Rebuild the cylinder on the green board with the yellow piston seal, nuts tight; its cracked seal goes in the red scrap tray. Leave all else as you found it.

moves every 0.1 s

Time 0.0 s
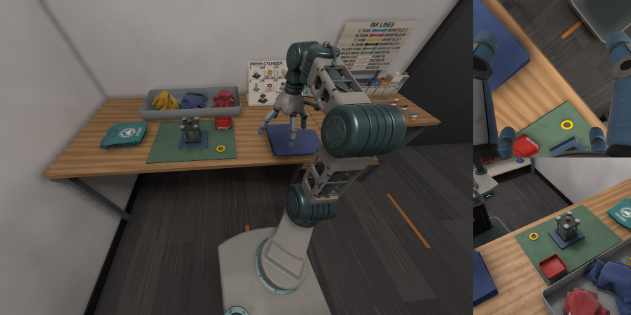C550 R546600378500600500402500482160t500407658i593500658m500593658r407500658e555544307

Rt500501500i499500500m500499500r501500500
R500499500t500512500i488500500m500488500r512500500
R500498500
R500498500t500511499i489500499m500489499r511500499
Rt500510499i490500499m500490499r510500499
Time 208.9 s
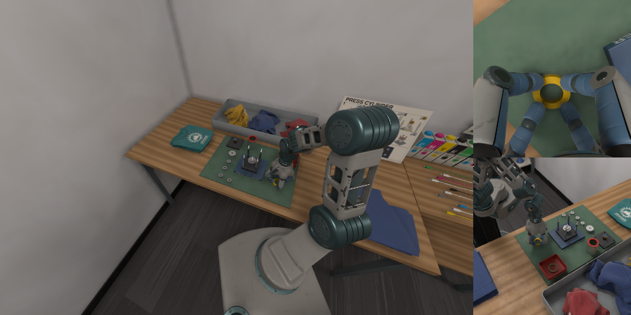C550 R552672359500600500511500599036t500472657i527500657m500527657r473500657e563550315

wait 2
Rt500505500i495500500m500496500r503500501
hold
Rt500505500m500495500r504500501
Rt500506500i494500500m500495500r505500500
Rt500506500i494500500m500494500r506500500
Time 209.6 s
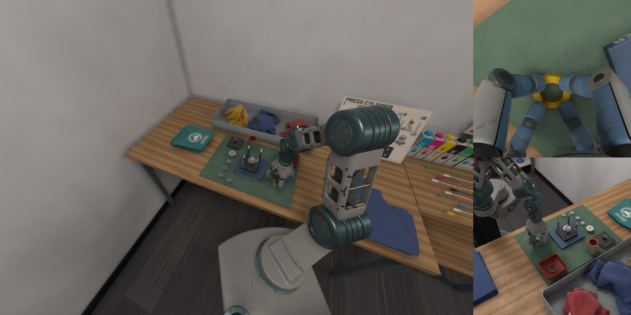C550 R552671359500600500511500599029t500476658i524500658m500524658r474500658e563550315

Rt500501500i494500500m500499500r507500499
Rt500504499i497500499m500497499r503500499
Rt500507497i491500496m500491496r509500496
Rt500511495i486500493m500485493r515500493
Rt500513493i482500491m500482491r518500491
Rt500513494
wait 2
R500501500
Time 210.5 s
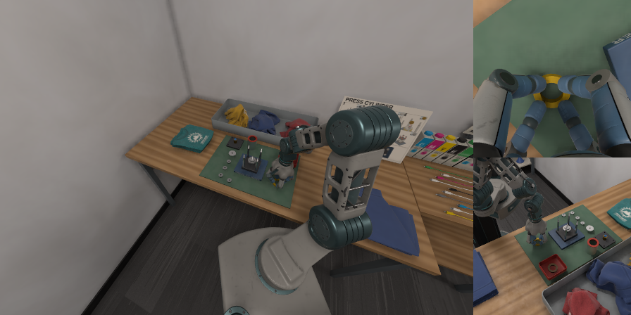C550 R552671359500600500511500599029t500476658i523500658m500524658r475500658e563550315

R500497500
R500494500
R500491500
R500491500
R500490500
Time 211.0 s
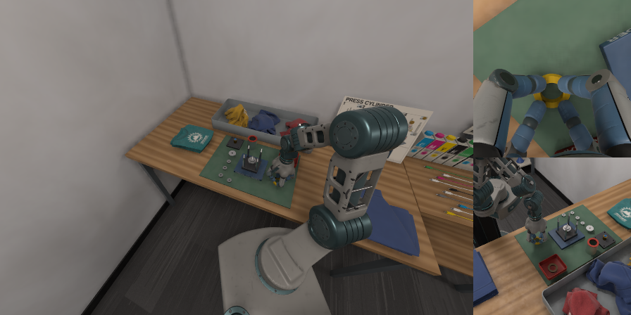C550 R552667359500600500511500599029t500476658i523500658m500524658r475500658e564549312

R500486500
R499480500
R497469503500501500500
R493460506500502500500
R487454511500504500500
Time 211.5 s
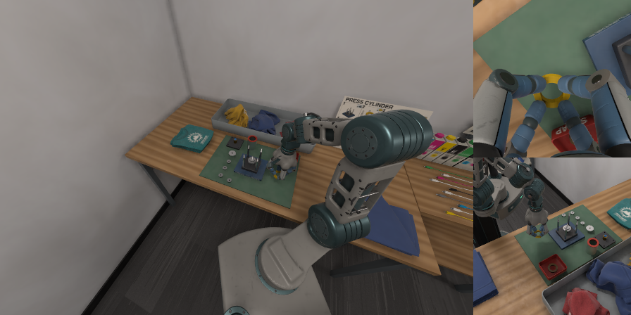C550 R550652361500600501513499599028t500476658i523500658m500524658r475500658e566546304

R481453515499506500500
R477453518499507500500
R475457520499507500500i489500495m500489495r511500495
R468470525500508500500t500503499
R462484531500508500500t500497504i505500505m500505505r494500505
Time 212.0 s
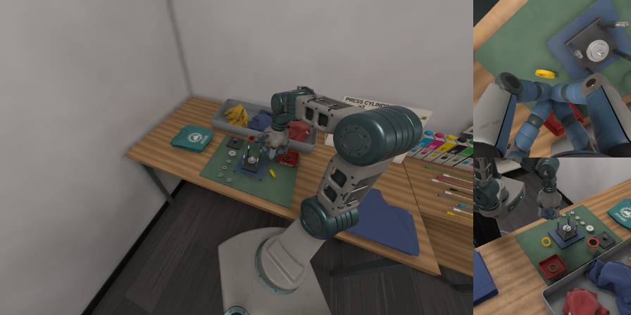C550 R536631372499600500526500596005t500488654i511500653m500511653r489500653e562545305

R459495533499507500500i504500505r495500505e477508537
R461500531500507500500t500499503i502500504m500503504r497500504e477510536
R474501520501505500500t500504501i498500502m500498502r501500502
R489500508501502500500t500505500i495500500m500496501r504500501
Rt500506500i494500500m500495500r504500500
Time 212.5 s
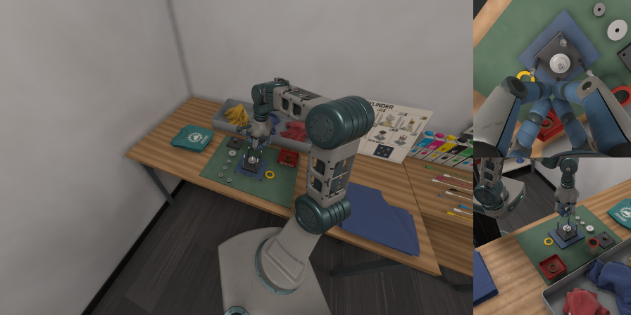C550 R523630382500600500535500594006t500488658i512500658m500513658r486500658e553548319

R501500500t500506500i494500500m500494500r505500500
Rt500506499i494500499m500494499r506500499
R500500500500499500500t500498498i503500498m500502499r499500499
R504499498500494500500t500484498i515500498m500514499r486500499
R508500496500488500500t500482499i516500498m500515499r485500499
